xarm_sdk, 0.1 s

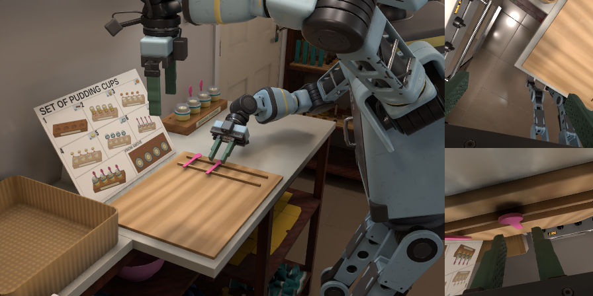R 464 -101 905, 28 81 -51, -94 33 0, 30. L 507 362 1255, 0 0 -100, 0 -100 0, 110. Base. Camera 290 1198 1560, 11 -90 -43, -99 -13 2
right.set_servo_cartesian([463.6, -101.0, 905.1, 179.8, 59.5, -109.5])
right.set_gripper_position(231)
left.set_servo_cartesian([507.1, 362.2, 1255.4, -179.9, 0.1, 0.0])
left.set_gripper_position(850)
base.move(0.0, 0.0, 0.0)

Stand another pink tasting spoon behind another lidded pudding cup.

right.set_servo_cartesian([465.7, -92.3, 890.7, 180.0, 59.5, -109.4])
left.set_servo_cartesian([507.0, 362.2, 1255.5, -179.9, 0.1, 0.0])
base.move(0.0, 0.1, 0.0)
